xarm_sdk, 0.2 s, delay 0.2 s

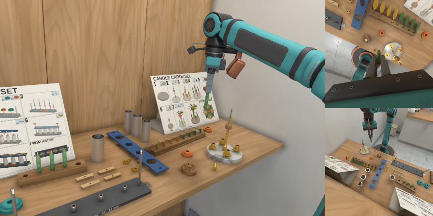R 484 -108 303, 1 1 -100, 49 -87 -1, 12. Camera 56 700 517, 59 -74 -32, -77 -64 8
arm.set_servo_cartesian([484.0, -108.1, 303.4, -179.5, -0.6, 29.1])
arm.set_gripper_position(89)

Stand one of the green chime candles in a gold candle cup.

arm.set_servo_cartesian([427.3, -209.2, 319.0, -180.2, -0.3, 18.9])
arm.set_gripper_position(66)
